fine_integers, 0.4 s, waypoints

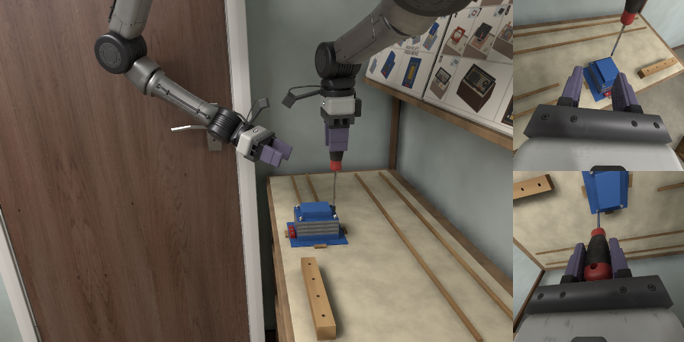R 338 85 246, -1 1 -100, 12 99 0, 33. L 242 215 186, 75 -55 -36, -59 -81 0, 45. Base. Camera 70 -701 489, 11 93 -34, 99 -14 -5
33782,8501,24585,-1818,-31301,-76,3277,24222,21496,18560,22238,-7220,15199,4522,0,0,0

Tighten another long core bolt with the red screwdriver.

33798,8492,24209,-968,-31405,-72,0,24169,21487,18543,22293,-7156,15181,4522,0,8,0
